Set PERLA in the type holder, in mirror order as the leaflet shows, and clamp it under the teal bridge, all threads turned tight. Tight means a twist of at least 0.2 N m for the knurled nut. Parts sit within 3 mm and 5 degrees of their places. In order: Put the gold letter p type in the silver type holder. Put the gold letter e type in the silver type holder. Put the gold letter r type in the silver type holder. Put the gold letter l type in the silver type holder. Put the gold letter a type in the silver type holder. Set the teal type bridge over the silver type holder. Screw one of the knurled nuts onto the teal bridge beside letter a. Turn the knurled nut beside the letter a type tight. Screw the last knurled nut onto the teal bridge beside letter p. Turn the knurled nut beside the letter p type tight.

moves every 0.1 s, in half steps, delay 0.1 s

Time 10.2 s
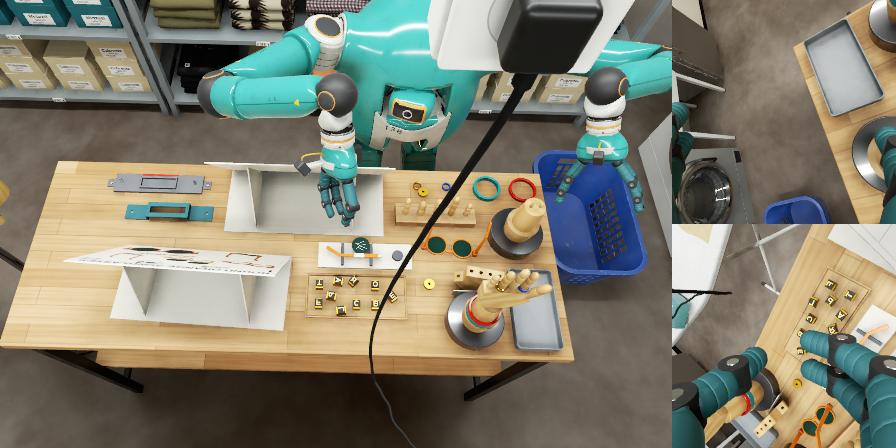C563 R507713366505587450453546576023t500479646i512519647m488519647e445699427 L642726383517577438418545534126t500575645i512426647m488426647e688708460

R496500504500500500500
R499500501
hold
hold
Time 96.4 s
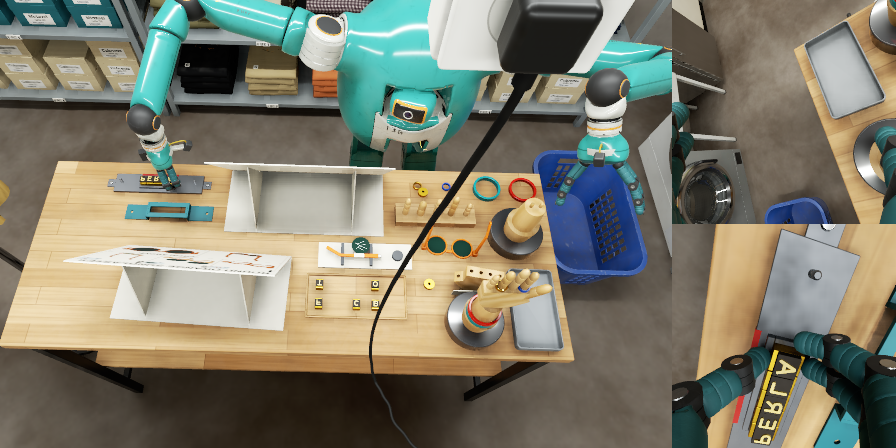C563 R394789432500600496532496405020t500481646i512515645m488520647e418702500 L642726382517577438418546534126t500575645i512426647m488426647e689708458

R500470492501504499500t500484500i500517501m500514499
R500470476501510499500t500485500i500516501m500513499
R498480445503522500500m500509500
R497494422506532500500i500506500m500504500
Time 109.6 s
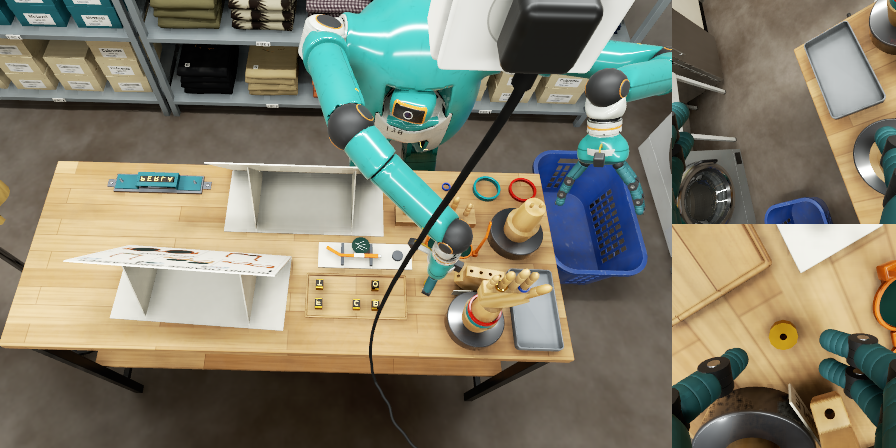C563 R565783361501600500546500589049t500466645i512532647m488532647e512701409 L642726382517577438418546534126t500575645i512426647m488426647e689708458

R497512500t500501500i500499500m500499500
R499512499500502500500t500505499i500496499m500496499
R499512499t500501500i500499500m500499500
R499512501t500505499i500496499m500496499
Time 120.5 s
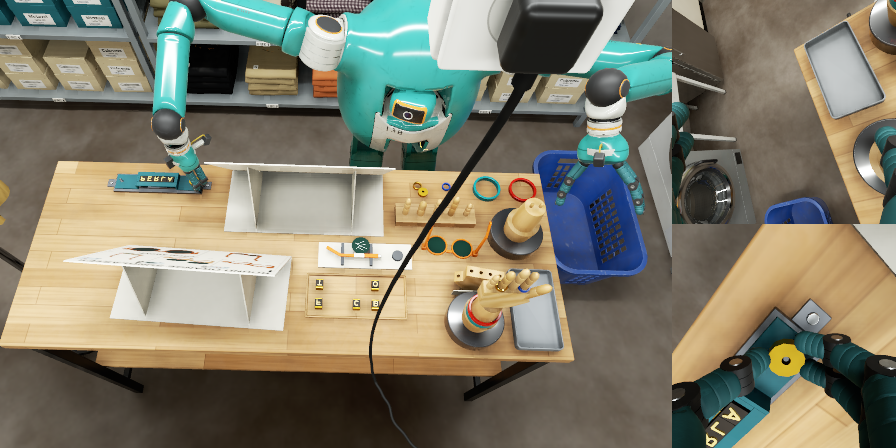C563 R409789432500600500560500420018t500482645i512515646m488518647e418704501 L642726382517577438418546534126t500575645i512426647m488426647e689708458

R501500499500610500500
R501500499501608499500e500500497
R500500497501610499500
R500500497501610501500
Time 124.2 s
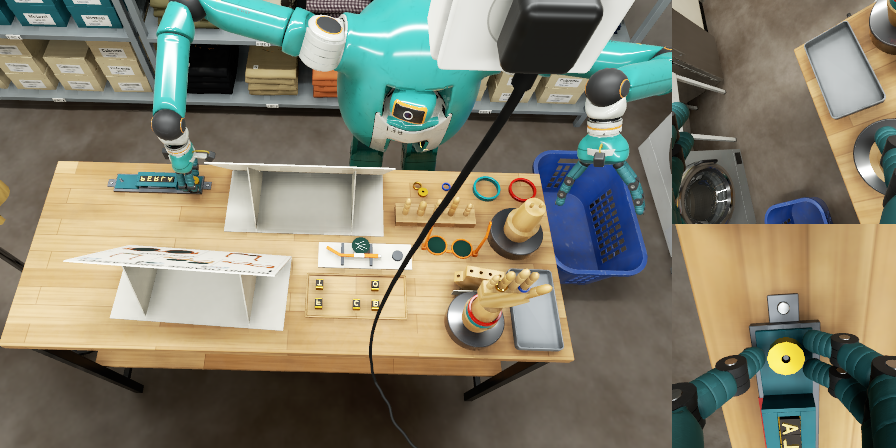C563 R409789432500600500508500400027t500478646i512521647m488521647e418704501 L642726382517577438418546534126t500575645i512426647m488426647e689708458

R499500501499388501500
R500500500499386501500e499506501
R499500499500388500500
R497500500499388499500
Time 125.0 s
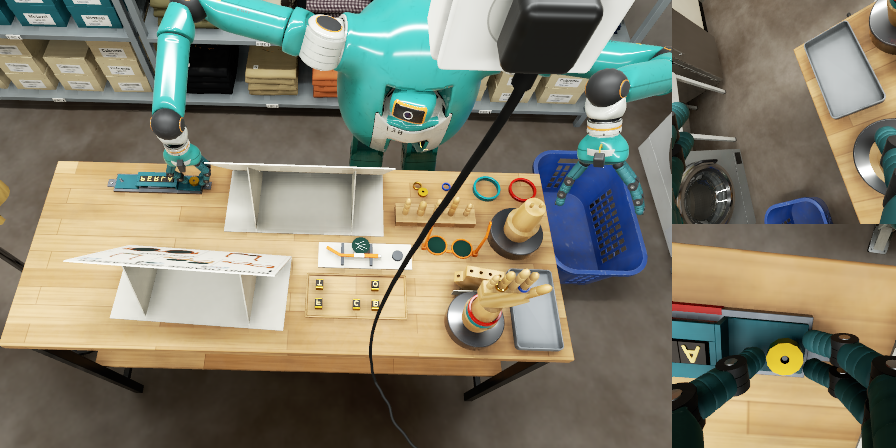C563 R408789432500600500597500524027t500478646i512521647m488521647e418705501 L642726382517577438418546534126t500575645i512426647m488426647e689708458

R499500499499386499500
R499500499499396501500
R500502500499436501500
R501500499500476500500
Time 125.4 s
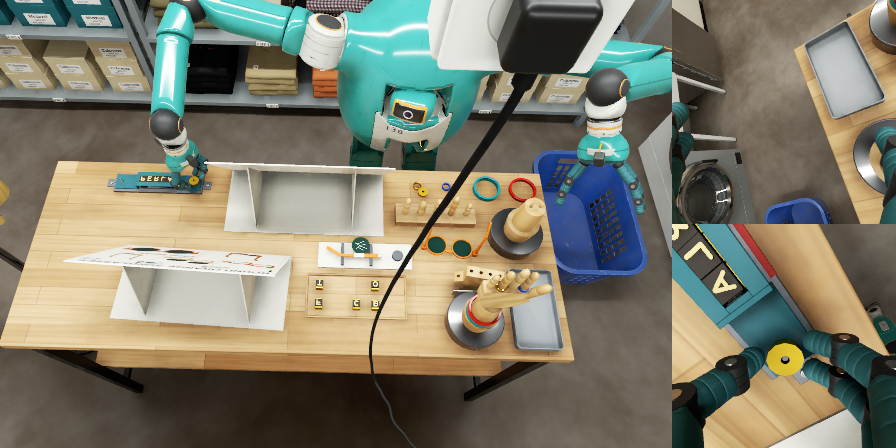C563 R408789431500600500547500588027t500478646i512521647m488521647e418705501 L642726382517577438418546534126t500575645i512426647m488426647e689708458

hold
hold
R500500500500502500500t500505500i500495500m500495500
R500500500500504500500t500506500i500494500m500494500
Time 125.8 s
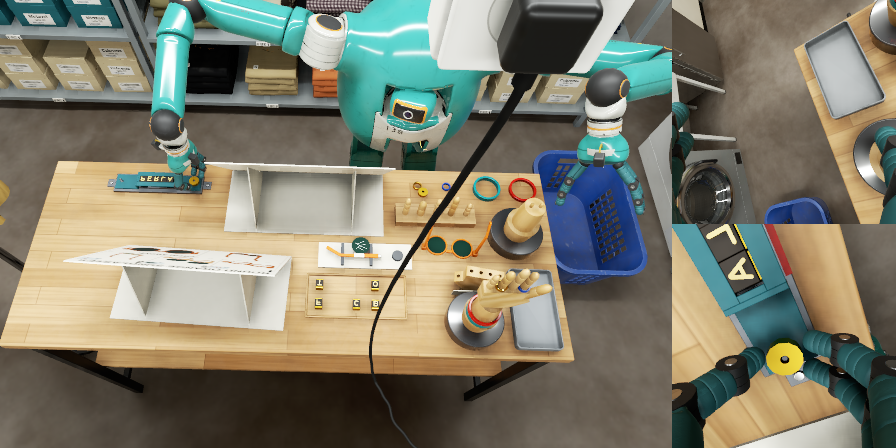C563 R408789431500600500538500593027t500478646i512521647m488521647e418705501 L642726382517577438418546534126t500575645i512426647m488426647e689708458

R500500500500504500500t500506500i500494500m500494500
R500500500500512500500t500503499i500499499m500498499e500508503
R499502501500550500500t500506497i500498498m500496498
R500502503500590500500t500508496i500496498m500494497
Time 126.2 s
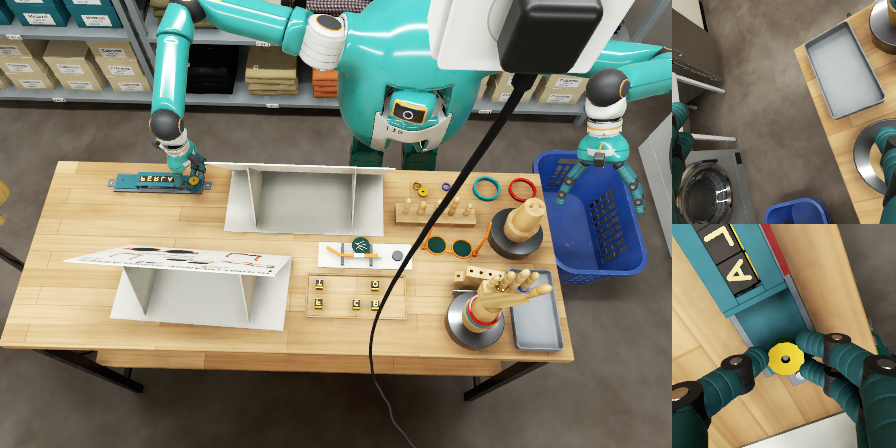C563 R408789431500600500542500591020t500481647i512517647m488518648e418705501 L642726382517577438418546534126t500575645i512426647m488426647e689708458

R500500503500608500500e500498503
R500500503500614500500t500509497i500494499m500492498
R501500501500614500500e500500500
R501500501501612499500
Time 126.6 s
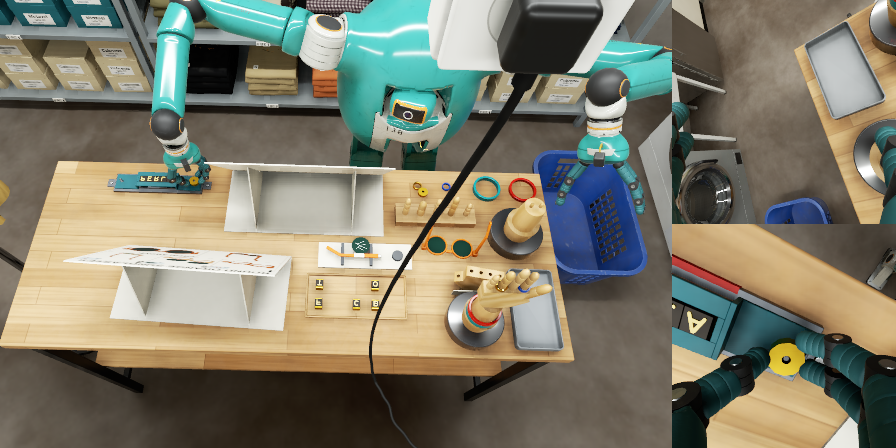C563 R408789431500600499593500536019t500482645i512516646m488518647e418705501 L642725382517577438418546534126t500575645i512426647m488426647e689708458

R501500501501612499500i500495498
R501500501501612499500e500500500
R503500500501612501500
R501500499501612501500e500500500
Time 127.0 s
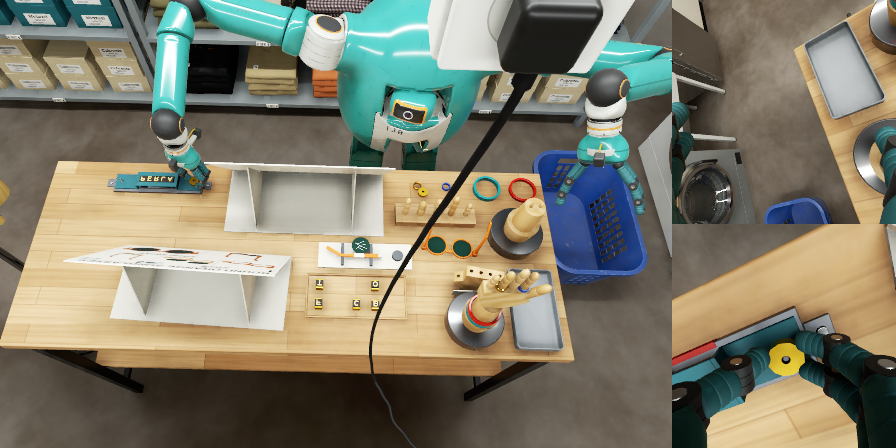C563 R409789432501600500589499454018t500482645i512516646m488518647e418704501 L642726382517577438418546534126t500575645i512426647m488426647e689708458

R501500499500614500500
R501500499500614500500
R501500499500612500500e500498497
R501500499501612499500
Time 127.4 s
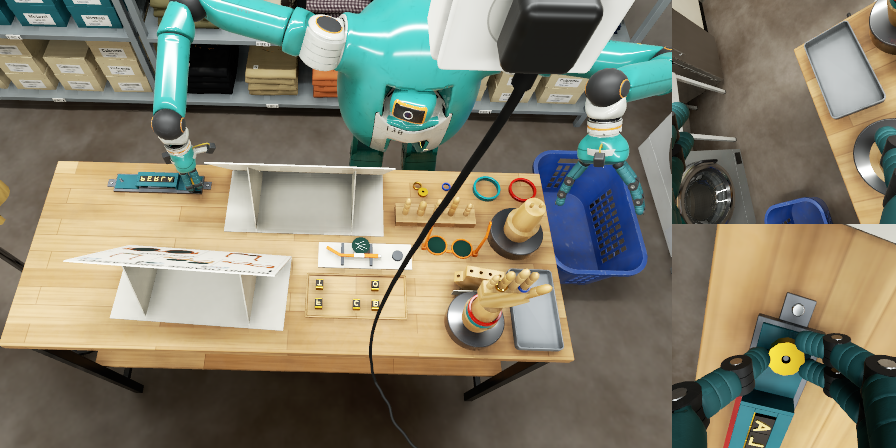C563 R409789432500600500523500403018t500482645i512516646m488518647e418704501 L642726382517577438418546534126t500575645i512426647m488426647e689708458

R500500497501614499500e500498500
R500500497500612500500
R499500499500612500500
R499500499500614500500e500500500
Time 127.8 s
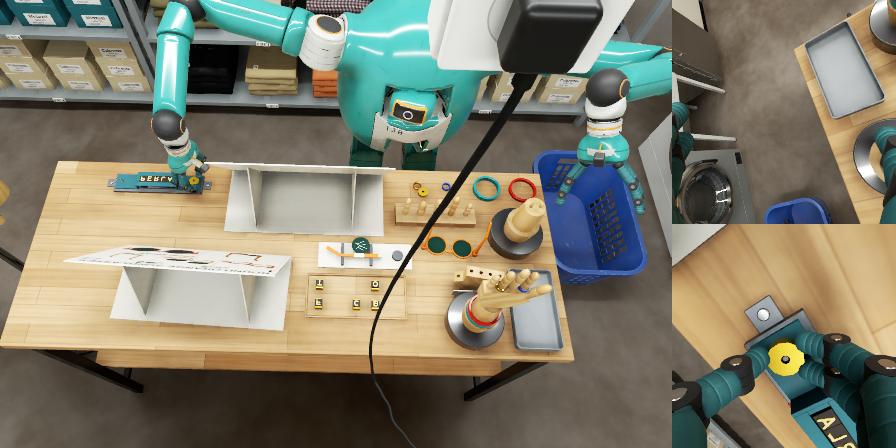C563 R409789431500600500441500419018t500481646i512516646m488517647e418703500 L642726382517577438418546534126t500575645i512426647m488426647e689708458

R499500499501614501500
R499500499501612499500
R499500499501614499500e500498500
R497500500500614500500
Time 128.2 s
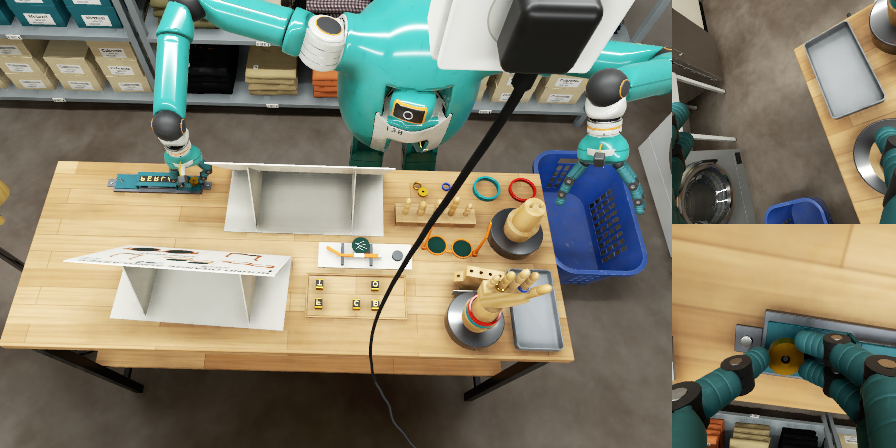C563 R409789431500600500400500491018t500481646i512516646m488517647e418702500 L642726382517577438418546534126t500575645i512426647m488426647e689708458

R497500500500612500500
R497500500500612500500e500502500
R497500500503614500500
R497500500501606499500
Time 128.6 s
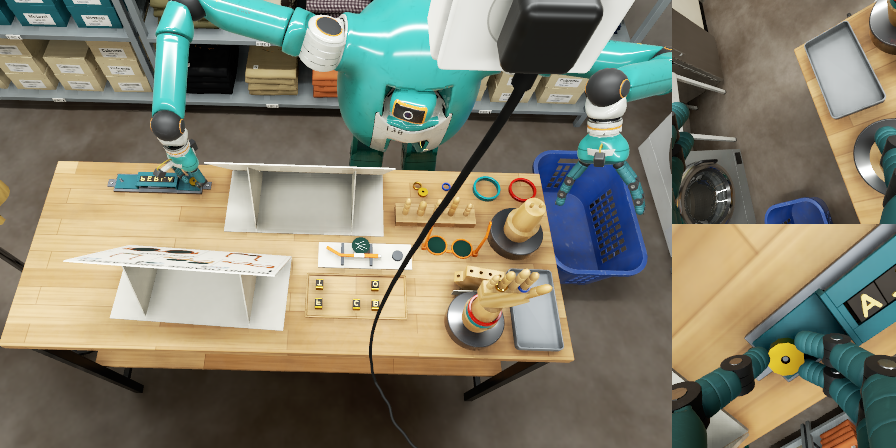C563 R409789431500600500428500570018t500481646i512516646m488517647e418702500 L642726382517577438418546534126t500575645i512426647m488426647e689708458

R499500501500566500500
hold
R499500501500504500500
Rt500507498i500498500m500494498
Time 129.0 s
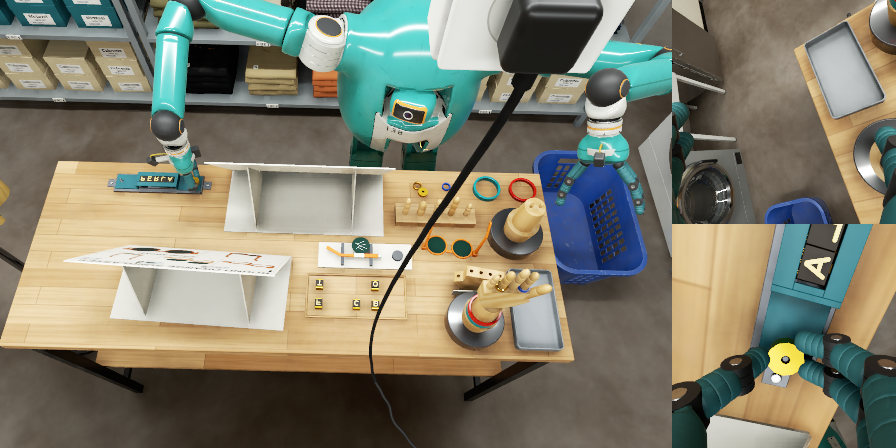C563 R409789431500600500471500596018t500481646i512516646m488517647e419702499 L642726382517577438418546534126t500575645i512426647m488426647e689708458

hold
Rt500505498m500496498
R499500501500498500500t500502499i500499499m500499499
R500498500500490500500t500499500i500501500m500501500
R500498500500450500500t500498500i500502500m500502501e499506501
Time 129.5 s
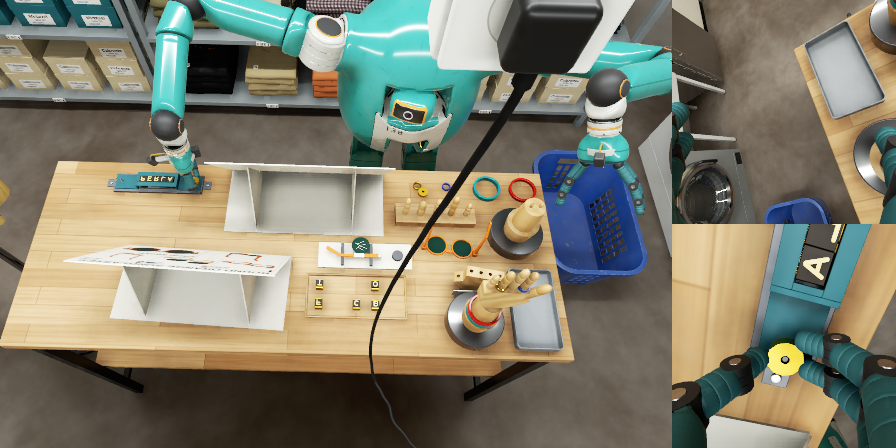C563 R408789431501600500471500596020t500480646i512516646m488518647e419702499 L642726382517577438418546534126t500575645i512426647m488426647e689708458

R501500499499408501500t500497500i500504500m500504501
R501500499499390501500m500503500
R503500500500388500500e499506499
R503500500500388500500m500502500
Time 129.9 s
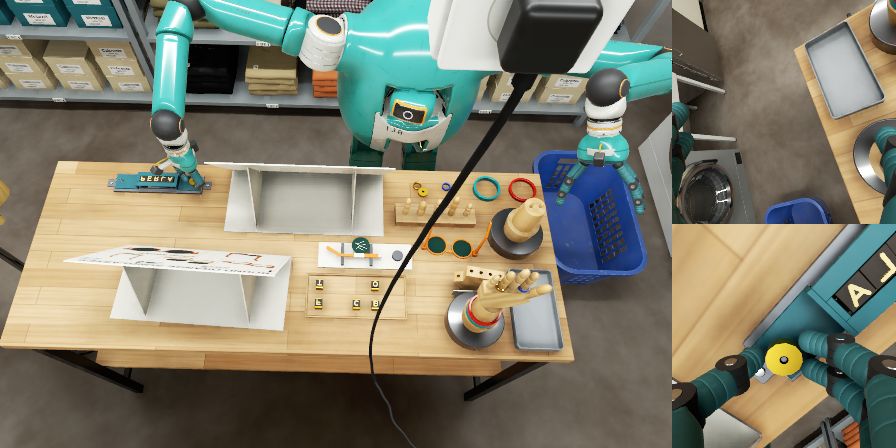C563 R408789431500600500424500565026t500477646i512519646m488521647e418702500 L642726382517577438418546534126t500575645i512426647m488426647e689708458

R501500501500388500500i500501500m500501500
R501500501500386500500i500501500e500504503
R501500499499386499500i500501500
R501500501499386499500
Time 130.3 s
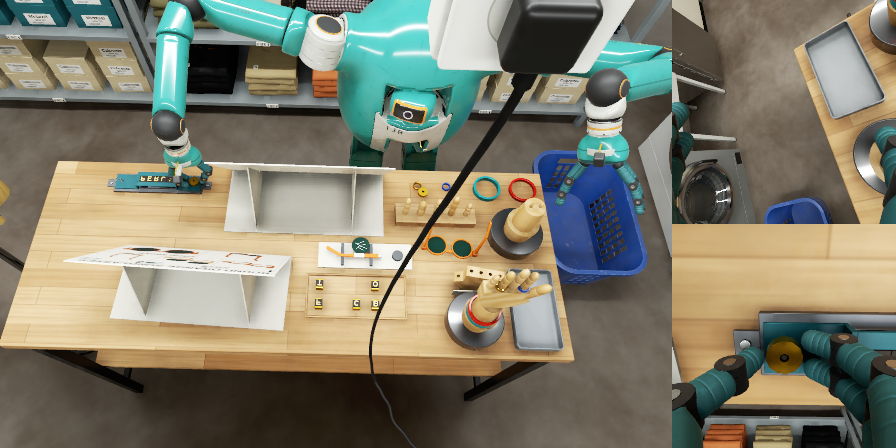C563 R409789431500600500401500484028t500477646i512520646m488522647e418703500 L642726382517577438418546534126t500575645i512426647m488426647e689708458

R501500501499388501500
R501500501499388501500e499506504
R499500501500388500500
R499500501500386500500
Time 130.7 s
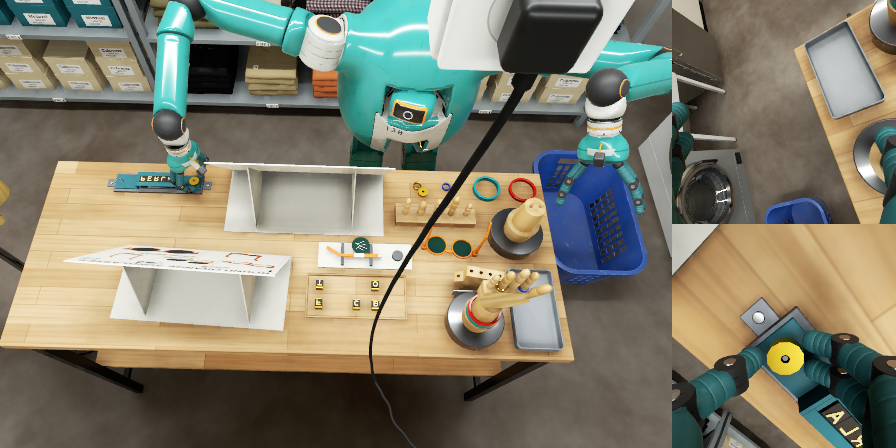C563 R409789431500600500447500415028t500477646i512521646m488522647e418704501 L642726382517577438418546534126t500575645i512426647m488426647e689708458

R500502503500386500500e500506500
R500500500500388500500
R499500501500388500500
R499498501499388499500e500504503
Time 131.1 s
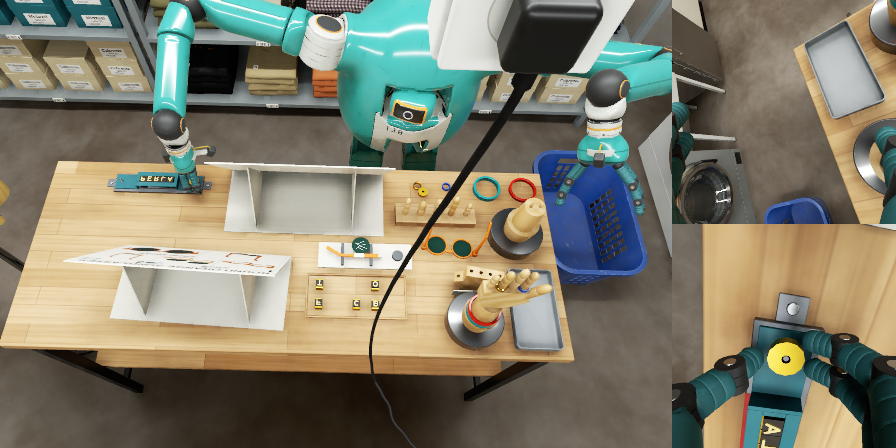C563 R409789432500600500530500405028t500477646i512521646m488522647e418704501 L642726382517577438418546534126t500575645i512426647m488426647e689708458

R499500501500386500500
R499500499499386501500
R499500499500386500500e499504501
R499500499500386500500
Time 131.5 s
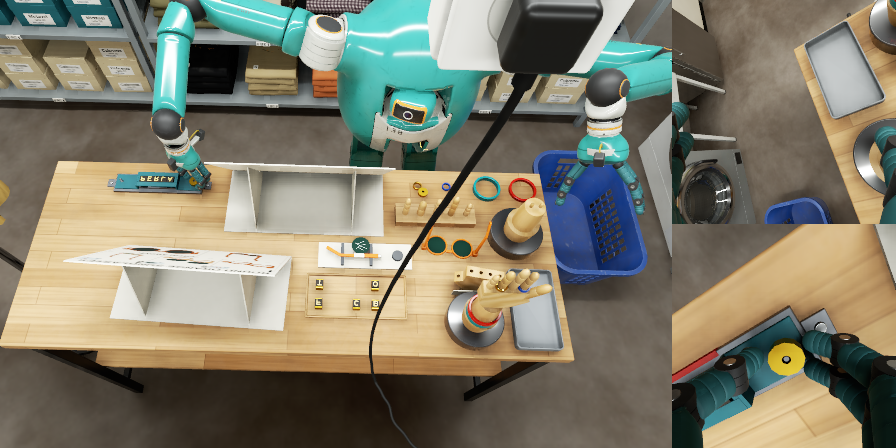C563 R409789432500600500592500461028t500477646i512521646m488522647e418704501 L642726382517577438418546534126t500575645i512426647m488426647e689708458

R499500499499386499500
R499502499500388500500e500504500
R499500499499388501500
R499500499497386500500
